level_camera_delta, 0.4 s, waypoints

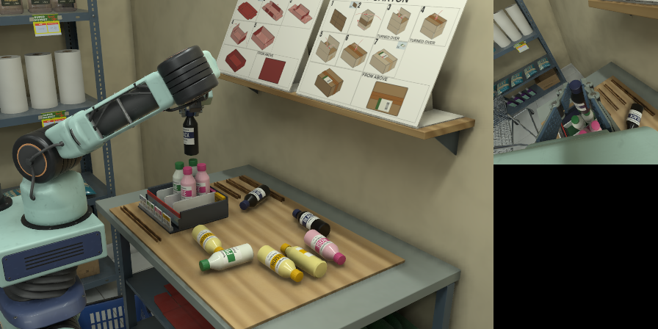R -174 407 1593, -17 55 81, 98 0 21, 26. Base. Camera 726, 0 34 94, 100 1 0

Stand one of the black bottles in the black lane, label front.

R474502528503501501474 B500500500
